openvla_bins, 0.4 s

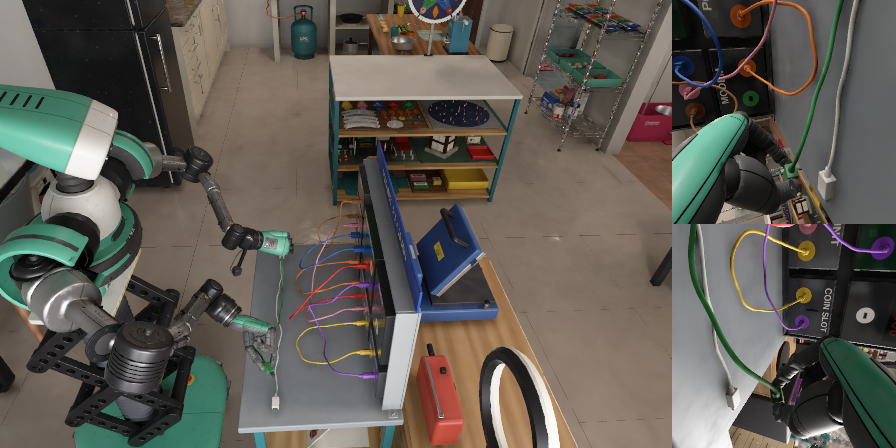R -171 343 1116, 23 96 -16, 95 -19 26, 0, tips 11 37 124, 23 60 126, 6 44 63, -10 41 57, -21 41 52. L -164 80 1514, 21 4 98, -96 -18 21, 4, tips 15 -33 125, 16 -60 126, 7 -44 63, -10 -41 57, -21 -41 52. Base. Camera 1840, 2 -78 -62

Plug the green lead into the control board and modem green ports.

120 56 140 130 86 93 0 131 129 127 128 127 127 128 128 128 128 129 127 128 129 127 138 125 118 126 174 163 0 128 130 129 128 127 129 128 128 128 128 127 127 128 127 128 128 128 128
